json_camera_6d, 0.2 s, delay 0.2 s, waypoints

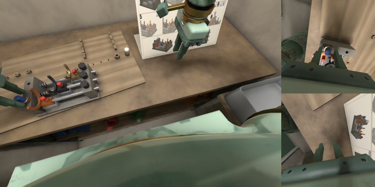R 138 -154 379, -1 40 91, -15 -91 40, 30. L -389 14 326, -2 41 91, -31 -87 38, 38. Base. Camera 1252, 0 -41 -91
{"right": {"position": [0.138, -0.154, 0.379], "rotation": [-0.989, 0.131, -0.066, -0.146, -0.905, 0.398], "gripper": 0.030}, "left": {"position": [-0.389, 0.014, 0.326], "rotation": [-0.950, 0.278, -0.142, -0.312, -0.869, 0.383], "gripper": 0.038}, "base": [0.000, 0.000, 0.000]}

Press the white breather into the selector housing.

{"right": {"position": [0.138, -0.153, 0.379], "rotation": [-0.989, 0.126, -0.074, -0.145, -0.908, 0.393], "gripper": 0.030}, "left": {"position": [-0.389, 0.015, 0.326], "rotation": [-0.950, 0.280, -0.140, -0.313, -0.869, 0.385], "gripper": 0.038}, "base": [0.000, 0.000, 0.000]}
